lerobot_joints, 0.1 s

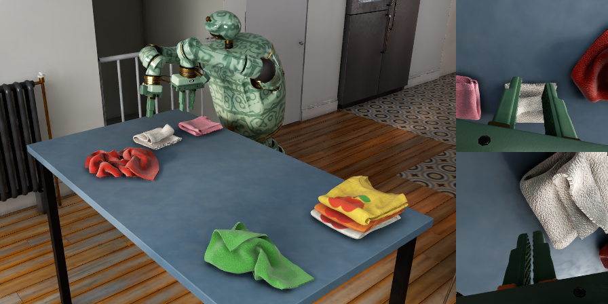R joints 123 -1 -89 64 -121 102 46, 644 64 889, 23 10 -97, 20 97 15, 5. L joints 137 43 -97 68 -118 129 65, 638 314 984, 3 -11 -99, 99 -10 4, 25. Torso joints 120. Base. Camera 1630 1733 1553, -59 -70 -40, -77 64 0
{"right_j1.pos": 122.8, "right_j2.pos": -1.0, "right_j3.pos": -89.2, "right_j4.pos": 64.3, "right_j5.pos": -120.9, "right_j6.pos": 102.2, "right_j7.pos": 46.3, "right_grip.pos": 5, "left_j1.pos": 136.8, "left_j2.pos": 42.7, "left_j3.pos": -96.6, "left_j4.pos": 68.0, "left_j5.pos": -117.7, "left_j6.pos": 128.9, "left_j7.pos": 65.2, "left_grip.pos": 23, "t1.pos": 119.6, "forward.pos": 0.0, "left.pos": 0.0, "turn_left.pos": 0.0}

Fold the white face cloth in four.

{"right_j1.pos": 120.3, "right_j2.pos": -0.9, "right_j3.pos": -89.2, "right_j4.pos": 65.5, "right_j5.pos": -121.8, "right_j6.pos": 97.4, "right_j7.pos": 43.4, "right_grip.pos": 7, "left_j1.pos": 136.8, "left_j2.pos": 42.6, "left_j3.pos": -96.6, "left_j4.pos": 68.0, "left_j5.pos": -117.7, "left_j6.pos": 128.9, "left_j7.pos": 65.2, "left_grip.pos": 23, "t1.pos": 119.6, "forward.pos": 0.0, "left.pos": 0.1, "turn_left.pos": 0.0}
